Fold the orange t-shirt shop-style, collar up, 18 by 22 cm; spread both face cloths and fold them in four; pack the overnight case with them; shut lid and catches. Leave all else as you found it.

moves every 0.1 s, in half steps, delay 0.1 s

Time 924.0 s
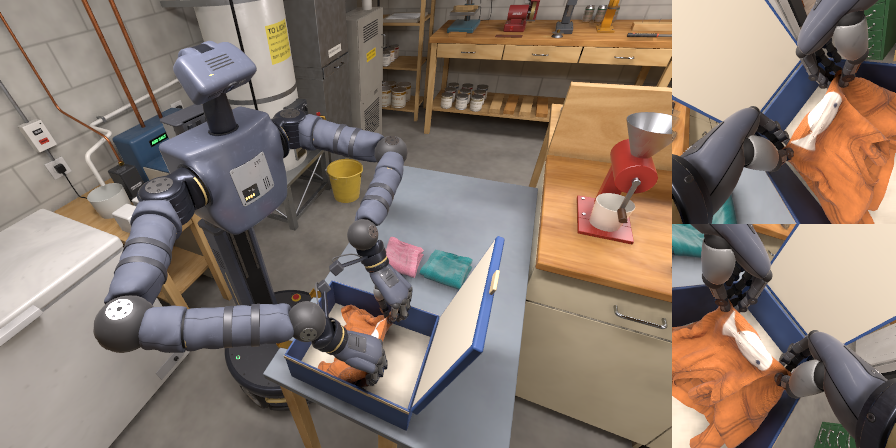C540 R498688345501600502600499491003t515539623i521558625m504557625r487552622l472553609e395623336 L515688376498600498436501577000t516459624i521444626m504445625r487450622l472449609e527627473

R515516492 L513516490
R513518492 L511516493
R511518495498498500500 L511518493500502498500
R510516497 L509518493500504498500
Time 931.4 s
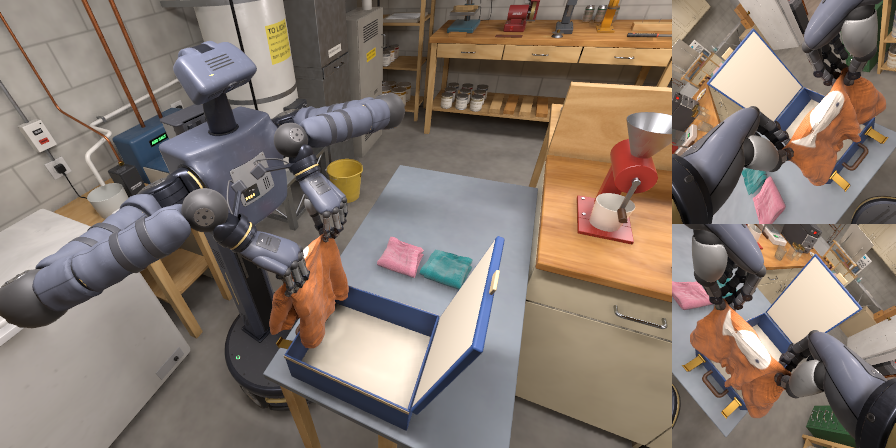C540 R462634365501600503599499488003t515539623i521558625m504557625r487552622l472553609e364606339 L479634397498600497434501575000t516459624i521444626m504445625r487450622l472449609e523595472

hold
hold
hold
hold
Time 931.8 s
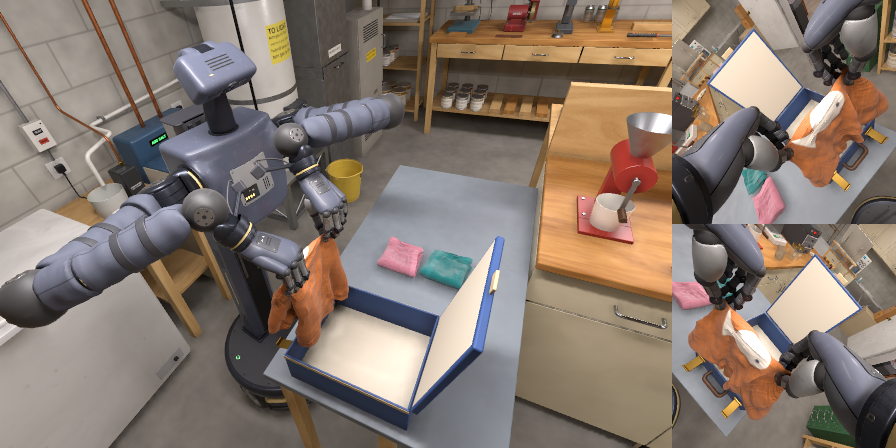C540 R462634365501600503599499488003t515539623i521558625m504557625r487552622l472553609e364606339 L479634397498600497434501575000t516459624i521444626m504445625r487450622l472449609e523595472

hold
hold
hold
hold
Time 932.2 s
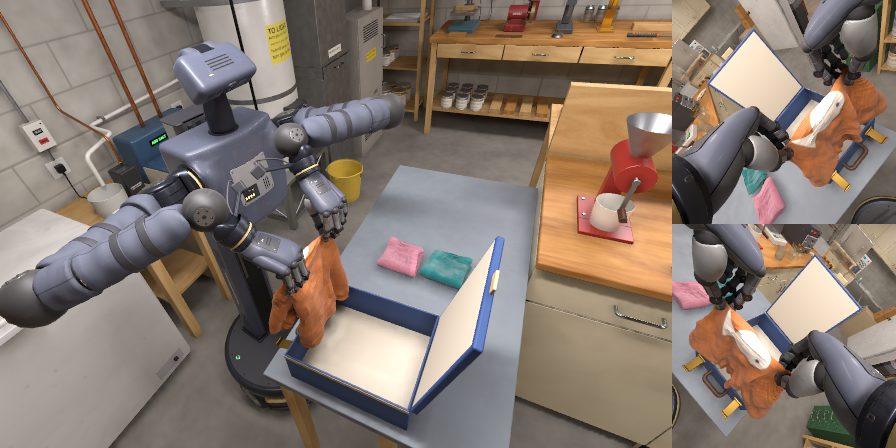C540 R462634365501600503599499488003t515539623i521558625m504557625r487552622l472553609e364606339 L479634397498600497434501575000t516459624i521444626m504445625r487450622l472449609e523595472

hold
hold
hold
hold
